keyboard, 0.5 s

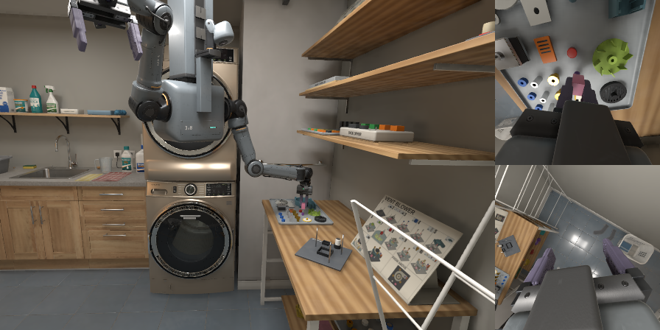R -284 -130 562, 30 90 -31, -72 0 -69, 94. L 375 548 1554, 0 100 1, 95 0 -31, 21. Base. Camera 1515, 1 19 98, 100 -3 0

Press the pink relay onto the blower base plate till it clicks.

L> d11 f2 s141 e42 x20
